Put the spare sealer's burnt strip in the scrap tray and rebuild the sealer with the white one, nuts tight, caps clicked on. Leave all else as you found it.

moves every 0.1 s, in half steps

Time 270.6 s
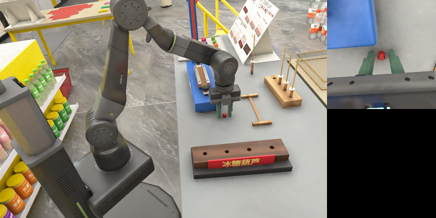C537 R538665445500600500600500502030e466548440

R499498499
hold
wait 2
R497496500
R497486500
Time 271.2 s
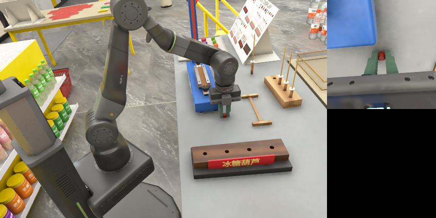C537 R538665445500600500600500502015e466547440

R497472503
R493456510
R485446519
R476434535
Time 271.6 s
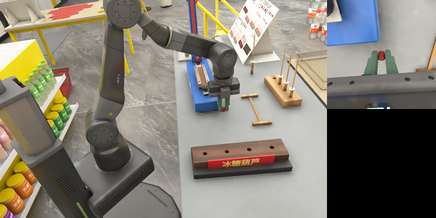C537 R536656447500600500600500502015e460545439

R468426549
R461422557
R459426560
R461432560
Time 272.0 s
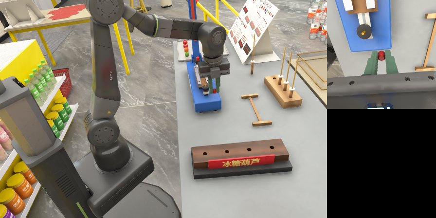C537 R530642457500600500600500502015e448540439

R464442557
R471462544
R480486528
R491500513
